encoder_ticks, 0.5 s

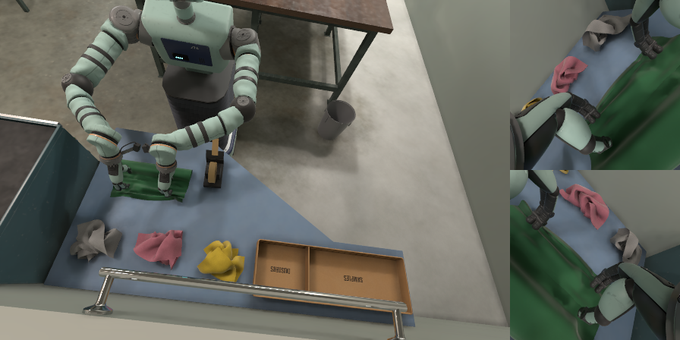R joints 85 40 -52 76 88 -101 79, 664 -124 37, -26 0 -97, 97 0 -26, 37, tips 12 15 104, 18 64 105, 4 64 105. L joints 101 32 -75 67 95 -88 85, 663 31 38, -25 0 -97, -97 0 25, 35, tips 12 -16 104, 18 -63 106, 4 -63 106. Torso joints 119. Base. Camera 961 297 875, -44 5 -90, -12 99 11
3013,2508,1460,2911,3050,898,2949,37,12,15,104,18,64,105,4,64,105,3195,2415,1195,2811,3130,1042,3018,35,12,-16,104,18,-63,106,4,-63,106,119,0,0,2048

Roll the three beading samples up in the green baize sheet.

3001,2521,1452,2952,3052,884,2981,50,12,7,104,18,72,105,4,72,105,3186,2431,1190,2854,3129,1038,3046,49,12,-7,105,18,-72,106,4,-72,106,119,0,0,2048
